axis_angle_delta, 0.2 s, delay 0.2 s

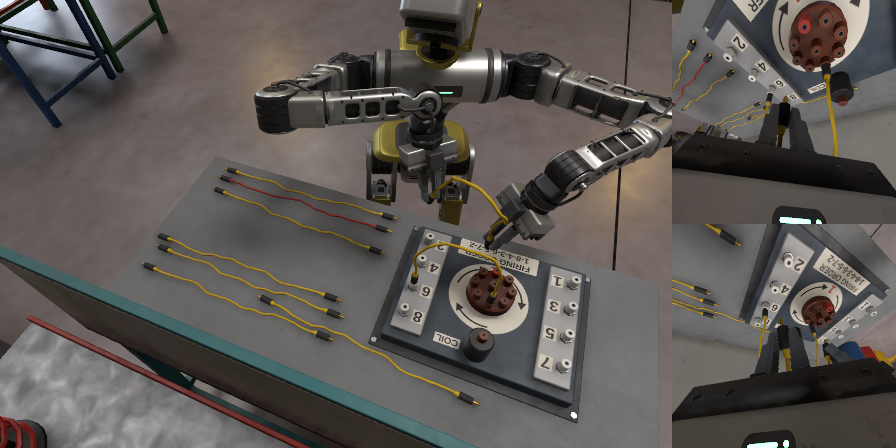R 355 -18 292, 36 15 -92, -37 93 0, 15. L 447 113 253, 14 -45 -88, 94 35 -3, 15. Base. Camera 985 -141 1033, -59 -9 -80, -7 100 -5

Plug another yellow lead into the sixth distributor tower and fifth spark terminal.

right position: 5.2 6.0 -3.7; rotation: 0.29 -0.77 -0.57 8.4; gripper: 0.0
left position: 5.7 10.2 -3.1; rotation: 0.66 0.05 0.75 4.2; gripper: 0.0
base: 0.0 0.0 0.0
